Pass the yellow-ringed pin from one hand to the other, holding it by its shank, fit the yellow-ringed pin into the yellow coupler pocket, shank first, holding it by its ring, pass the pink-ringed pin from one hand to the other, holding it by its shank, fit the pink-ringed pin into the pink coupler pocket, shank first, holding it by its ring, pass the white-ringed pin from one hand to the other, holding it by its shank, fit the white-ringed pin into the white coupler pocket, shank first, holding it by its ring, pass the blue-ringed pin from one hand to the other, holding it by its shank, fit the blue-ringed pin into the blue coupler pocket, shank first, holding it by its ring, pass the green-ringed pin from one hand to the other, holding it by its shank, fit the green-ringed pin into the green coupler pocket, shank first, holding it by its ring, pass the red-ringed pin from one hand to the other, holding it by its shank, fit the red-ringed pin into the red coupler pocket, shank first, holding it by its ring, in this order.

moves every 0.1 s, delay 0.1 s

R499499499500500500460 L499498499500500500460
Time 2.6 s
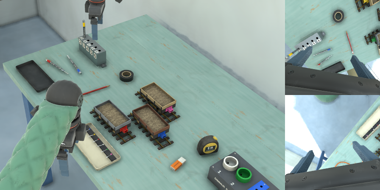C540 R460722444500600500509500600110e417686326 L465728615500600500491500400110e352707660

R499501503500507500460 L500499496498502499460
R499504509500518501460 L502500491494505499460
R500512523501530502460 L507503482490509499460
R501521538502540503460e521498529 L513507472487512499460
R503527548502543503460 L517511463486513499460
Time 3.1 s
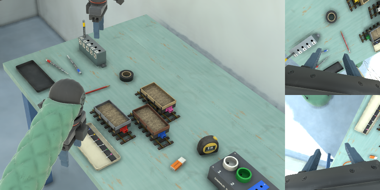C540 R460727453497600501546500589048e422685333 L468730608500599488480488403041e354706659

R503529551502544502466 L519512459485513500473
R502531553503543501500 L519512456485513500500
R502531552503541501500e524504541 L518512456486513501500
R501532553503541501500 L517512455486512502500
R502531552503540500500 L517513456486512502500
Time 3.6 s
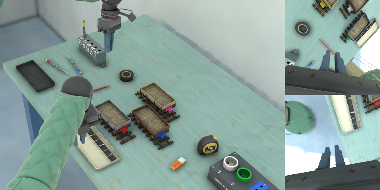C540 R461744480497600507594501534014e433685353 L479737587494593464460465416014e366698655

R502533553504540499500 L517514455486512503500
R502534551504540499500 L517514456486512504500
R502534550504541499500e518506548 L515514456487512504500
R502535548504541498500 L513515460488512504500
R501533543503540498500 L510513464489511505500e540508480
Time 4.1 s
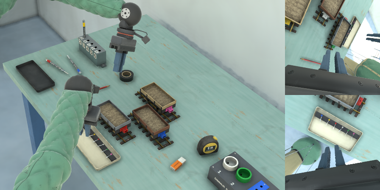C540 R463762506504599512593500463014e441686376 L488745566478582447446444437014e384694647

R500530535503536498500 L506512470490510505500e535511482
R501526527502532498500 L503511474491509505500
R500522516502527498500 L501509480492507504500
R499516509502520498500 L498507484494506504500
R499510502501511498500 L497505491495504503500
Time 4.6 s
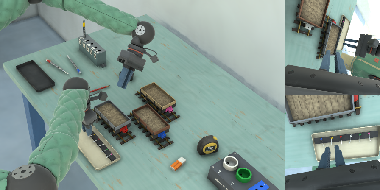C540 R463776519513599511562500421014e444688391 L491752554463571439443431455014e396698641

R499504500500504499500 L497502495497503502500
hold
L498499499
hold
R499499499
L499498499
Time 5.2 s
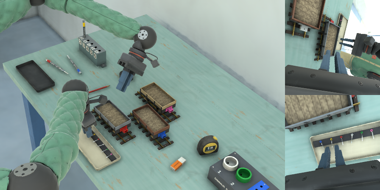C540 R463777519514598510559500419014e444688392 L490753553460568438443429458014e397699640

hold
R498498499 L498496498
R498497499
hold
hold
hold
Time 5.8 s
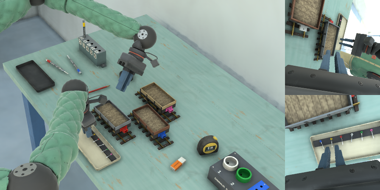C540 R463777519514598510559500419014e444688392 L490752553460568439443429458014e397699640

R498500499500502500500
R498502499500504500500
R498504499500506500500
R498506500500506500500
R498506500500504500500
R499505499500502500500
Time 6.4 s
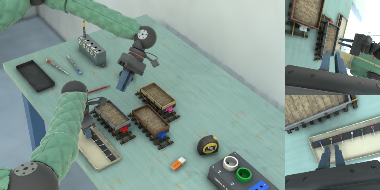C540 R462779519515599509552500415014e445689393 L490752553460568439443429458014e397699640

R499504499
R499504499
hold
hold
R499499499501501499486
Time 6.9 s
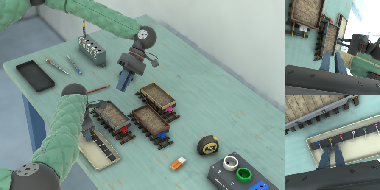C540 R462782519515599509551500414014e445690393 L490752553460568439443429458014e397699640

hold
R499499499500500500500
hold
hold
hold
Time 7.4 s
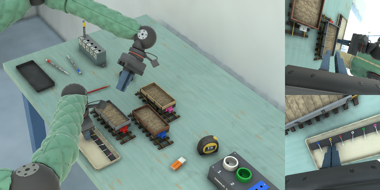C540 R462782519515598509551500414001e445690393 L490752553460568439443429458014e397699640

R499485499
R499472499
R500467501502500497500
R501473504505499493500
R508478511507498488500e498491501
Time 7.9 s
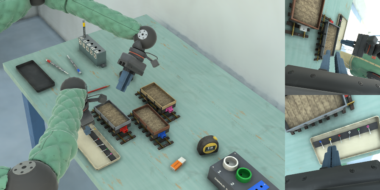C540 R462772519517598511551500414001e443685391 L490752553460568438443429458014e397699640

R515481518509498485500e499493506
R519485525510497484500e501498511
R520488528511497484500
R522490530511498483500
R523492530511498483500
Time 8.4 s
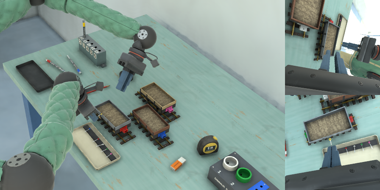C540 R471765531540587528555501416001e443682395 L490752553460568438443429458014e397699640

R524492530511497483500 L498498499
R523493529511497483500e507520517
R522494526510498484500e507522516
R518493521509498485500e506522512
R512494513507499488500e505521507
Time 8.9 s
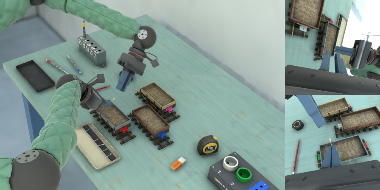C540 R483762546560567544558500419001e445689401 L490752553460568438443429458014e397699640

R507494507506499492500e504518504
hold
hold
R499499499500500499500
hold
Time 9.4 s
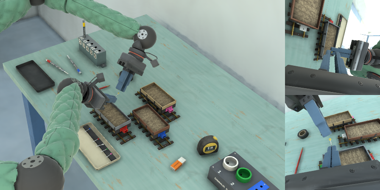C540 R485760549565558549560500420001e446692401 L490752553460568439443429458014e397699640

hold
L497501497
R499498499 L494504496
L494505496
L495503497
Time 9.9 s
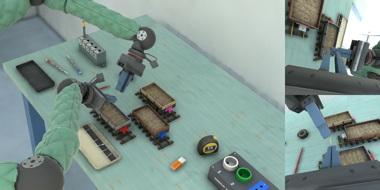C540 R485760549566557549560500420001e446692401 L489754552460568439443429458014e397700641

hold
hold
L499498499
L499498499500500499486
hold
hold
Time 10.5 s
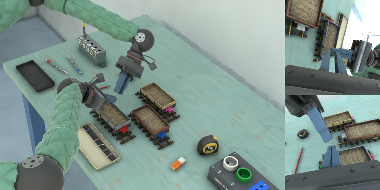C540 R485760549566557549560500420001e446692401 L488755552461568438443429458014e396700641

hold
hold
hold
hold
hold
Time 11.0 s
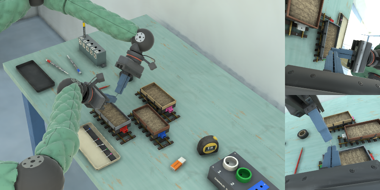C540 R485760549566557549560500420001e446692401 L488755552461568438443430458001e396700641

hold
hold
R499498499500500500513
hold
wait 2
R497499497500500501500 L500498500501500499500
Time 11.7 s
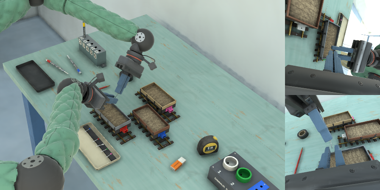C540 R485760549566557549560500420014e446692401 L488755552461568438443430458001e396700641

R494499493498500503500 L503498503503500497500
R491500483495499506500 L509499509506500492500e504494496
R489503469491499511500e494480486 L515499517508499488500e502493497
R490505455489498514500e492477477 L521499524510499485500e501494498
R492506448488498516500e491479472 L524500529511499484500e501496498
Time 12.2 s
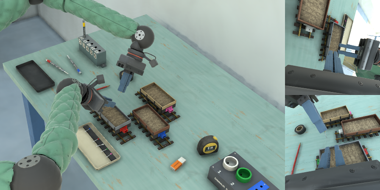C540 R483762540559568544560499420014e444684394 L493755557470578445435441452001e395697641

R493509444488498516500e491486470 L526501531512500484500e502496498
R494511444488498516500e492493471 L526503532512500484500e502497498
R495512444488498516500e493497471 L526503532512499484500
R495513446488498516500 L525503531512499484500
R496515447488499516500 L523505530512499484500
